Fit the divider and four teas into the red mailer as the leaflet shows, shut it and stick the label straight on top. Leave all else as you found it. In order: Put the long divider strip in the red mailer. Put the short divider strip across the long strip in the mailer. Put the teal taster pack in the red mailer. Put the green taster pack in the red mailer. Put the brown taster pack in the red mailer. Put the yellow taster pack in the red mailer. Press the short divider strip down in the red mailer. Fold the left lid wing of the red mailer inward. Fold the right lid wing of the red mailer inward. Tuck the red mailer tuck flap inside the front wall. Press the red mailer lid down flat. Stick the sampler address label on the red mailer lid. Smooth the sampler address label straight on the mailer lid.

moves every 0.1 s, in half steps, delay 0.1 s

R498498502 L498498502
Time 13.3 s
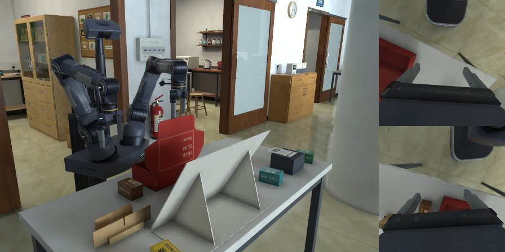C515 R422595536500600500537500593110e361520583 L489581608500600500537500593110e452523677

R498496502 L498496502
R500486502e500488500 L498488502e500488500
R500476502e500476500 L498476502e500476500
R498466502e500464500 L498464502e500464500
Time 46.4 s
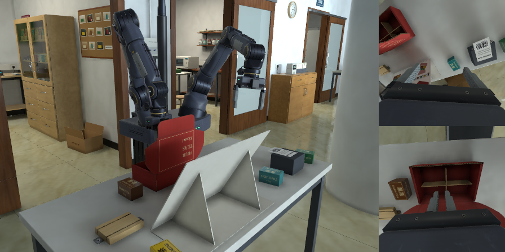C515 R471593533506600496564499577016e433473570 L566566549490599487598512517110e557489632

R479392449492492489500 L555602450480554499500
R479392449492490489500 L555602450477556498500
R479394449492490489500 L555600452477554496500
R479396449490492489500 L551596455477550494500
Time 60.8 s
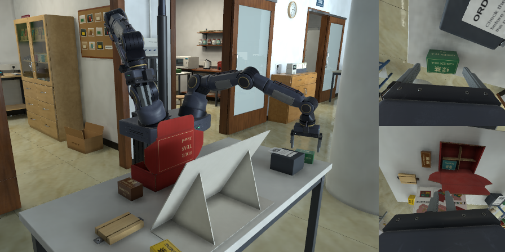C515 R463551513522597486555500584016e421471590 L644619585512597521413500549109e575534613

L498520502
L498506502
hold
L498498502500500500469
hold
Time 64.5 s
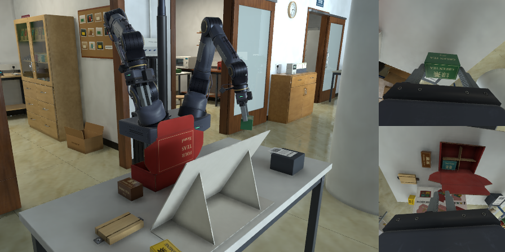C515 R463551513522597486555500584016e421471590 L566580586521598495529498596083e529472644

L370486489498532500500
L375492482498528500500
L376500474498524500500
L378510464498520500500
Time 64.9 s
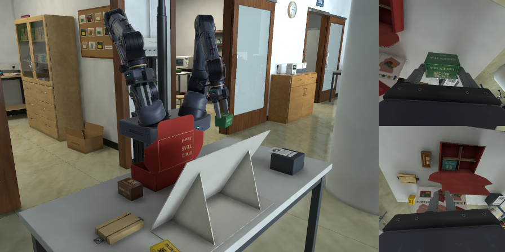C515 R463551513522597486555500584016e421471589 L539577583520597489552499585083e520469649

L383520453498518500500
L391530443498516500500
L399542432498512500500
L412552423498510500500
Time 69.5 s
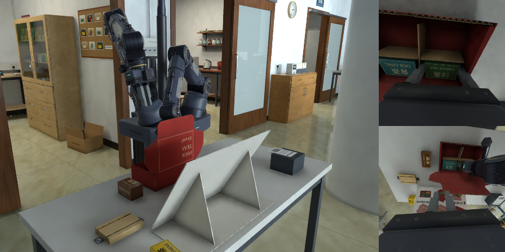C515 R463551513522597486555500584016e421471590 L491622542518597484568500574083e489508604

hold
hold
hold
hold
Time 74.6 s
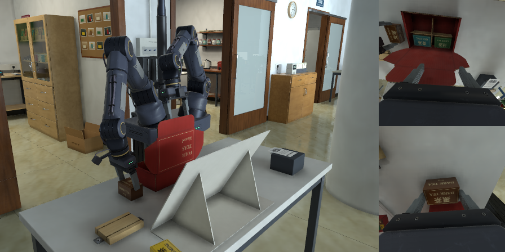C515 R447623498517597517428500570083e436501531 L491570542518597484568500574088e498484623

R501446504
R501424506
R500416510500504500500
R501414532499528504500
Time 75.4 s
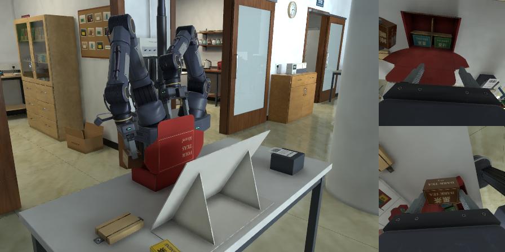C515 R449593512517598505471500596083e433476561 L491570542518597484568500574088e498485623

R527484577498576498500
R532508570497580496500
R534526559497578496500
R537542549499576494500
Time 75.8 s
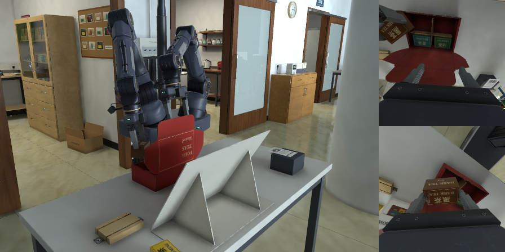C515 R455595527518598493528502596083e430472573 L491570542518597484568500574088e498485623

R535548539499572492500
R525540528499558492500
R517526517497540494500
R508512511
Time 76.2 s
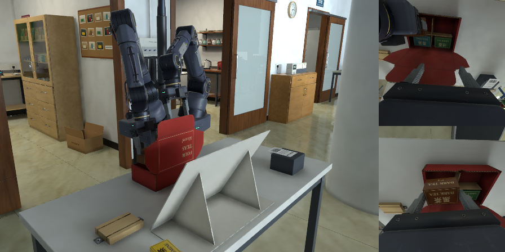C515 R461603533518597484565501576083e435474566 L491570542518597484568500574088e498485623

R503502506500506500500
hold
hold
hold
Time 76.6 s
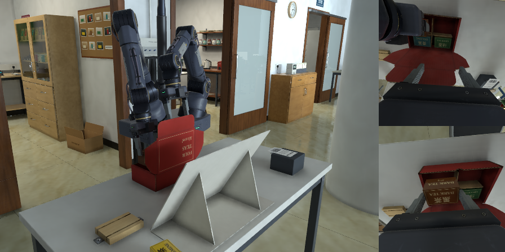C515 R461604533517597483567501574083e436474566 L491570542518597484568500574088e498485623

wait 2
R504518501500502498500
R506536501500504498500
R504544501500506500500
R503538504500508500500
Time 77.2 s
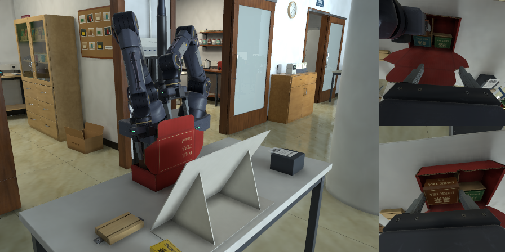C515 R462611533517597483569500572083e438478557 L491571542518597483568500574088e498485623

R506530509500512500500
R508520511500512500500
R508512511
R506506509
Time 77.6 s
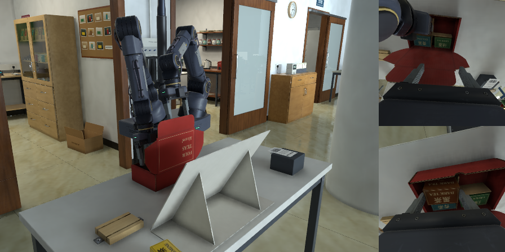C515 R463616534516597482574500567083e442482550 L491570542518597483568500574088e498485623

R503502508
R501502504
R495502497500494498500
R490502491498490498500
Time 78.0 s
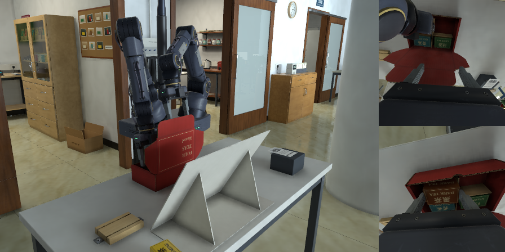C515 R464617534517597483573499568083e442483548 L492570542518597483568500574088e498485623

R488502490498488500500
R491504493500490500500
R495506497
R498508498
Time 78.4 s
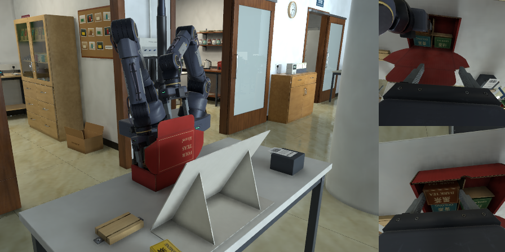C515 R462618532518597484569499573083e438484547 L491570542518597483568500574088e498485623

R500512500
R501514504
R501514506
R503512506
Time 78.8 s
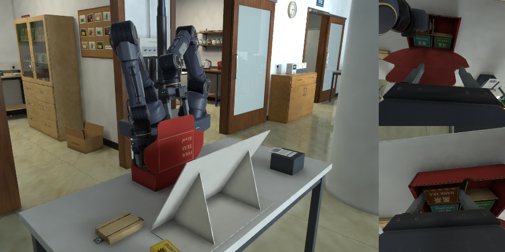C515 R462622532518597483569499573083e439487543 L491570542518597484568500574088e498485623

R503506504
hold
hold
R501502504500498500510
R501502504500498500505
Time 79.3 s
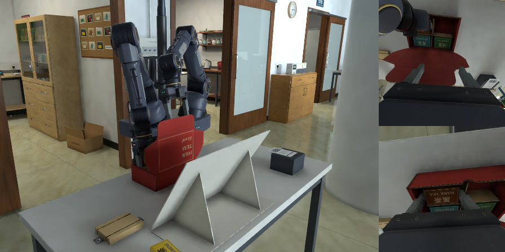C515 R462622532518597483569500573083e440488542 L491570542518597483568500574088e498485623

hold
hold
hold
hold
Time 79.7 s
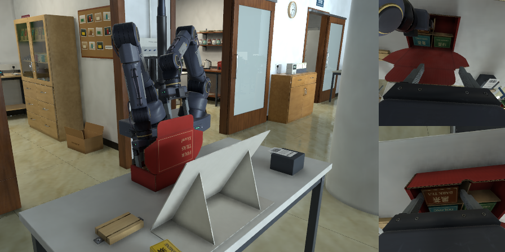C515 R462622532517597482568501573088e441488542 L491570542518597484568500574088e498485623

R503500504 L503498508
L518494523500502500500
R503498504 L538488544
R503490504 L562480567500504500500
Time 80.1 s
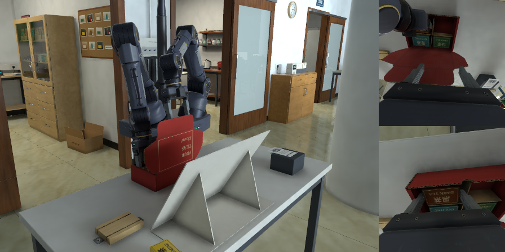C515 R462622532517597483568501573088e441488542 L493570543518597483568500573088e499483624

R503476504 L577476586500506500500
R501456504 L581476594500506500500
R498440502 L583474596500506500500
R496422488500492502500 L585474595500506500500
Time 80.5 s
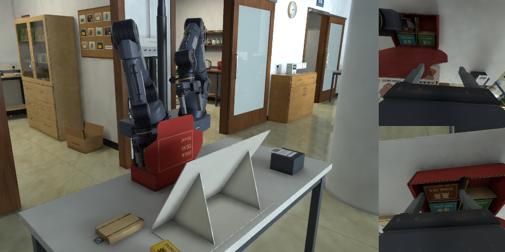C515 R462618533518597483568500573088e439483548 L508566560517597482571501570088e509473639

R493412473499480506500 L585476595500506498500
R486410443498462511500 L583476594500506498500
R480412416498446514520 L585476595502506500500
R480418406501440516500 L582476592502506500500
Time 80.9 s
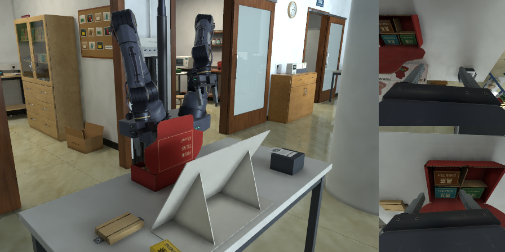C515 R460597523516598486551504586088e432473569 L529560583516597480575501566088e526467666

R489420400501440516500 L584476591500506498500
R502426400500444514500 L584476591500506498500
R515430396500444512500 L585476593502504498500
R540444400500446510500e543520442 L580476588502504498500
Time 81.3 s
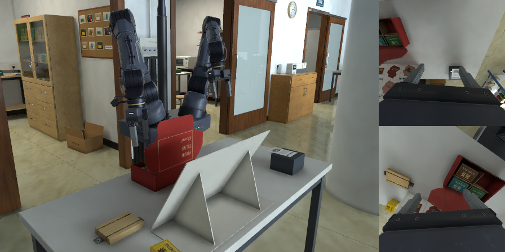C515 R458582504510599491515507599108e433474566 L544556599515597479578501563088e534469684

R566460408502450510500 L570478580502504500500
R596478429502454510500 L555484562502504500500
R612496457501458508500 L535490539
R621508482501462506500 L517494519
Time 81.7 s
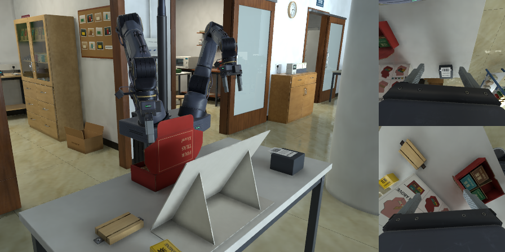C515 R475573484504600497472505596108e448481550 L560551617515597479580501560088e538476705

R621514498501466504500 L505496507
R619518510501468504500
R604518517503472504500
R578514517502480502500
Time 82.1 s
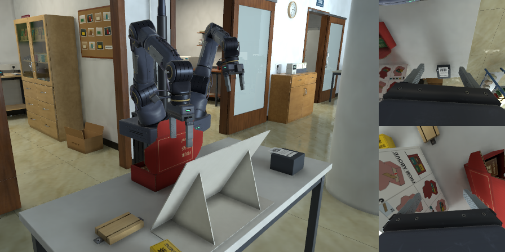C515 R501577484501600499448501585108e461488543 L561551618515597480580500560088e538476705

R553510513500486500500
R523504506
R507500503
R500498502500500500500
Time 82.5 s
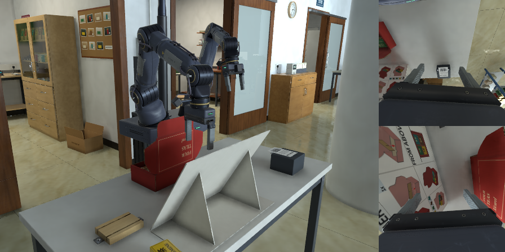C515 R510579486500600500441500581108e465490542 L561551618515597480580500560088e538476705

R498498502
hold
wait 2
R498498500
hold
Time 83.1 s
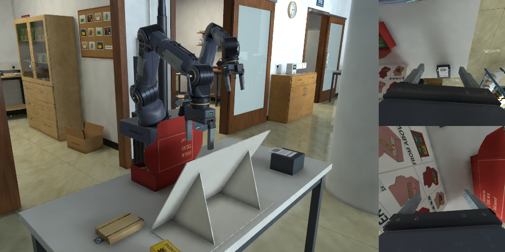C515 R510579486500600500441500581108e465490542 L561551618515597480580500560088e538476705

hold
hold
B501497500
B502490500
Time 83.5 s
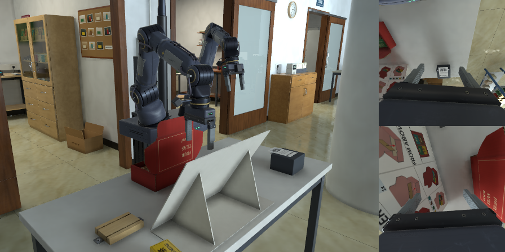C515 R510579485500600500441500581108e465490542 L561551618515597480580500560088e538476705

B504479500
B505467500
B507456500
R493500497 B509449500
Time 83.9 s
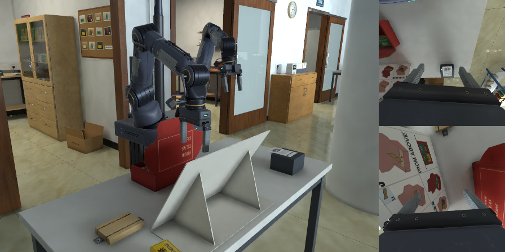C515 R505579476500600500441500581108e460490535 L556551609515597480580500560088e533476698

B510443500
B510438499
B511436499
B511435500
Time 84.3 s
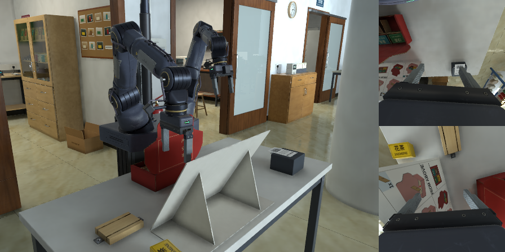C515 R488579452500600500441500581108e442490508 L539551584515597480580500560088e516476671

B511437500
B510441500
B509448500
B507457500
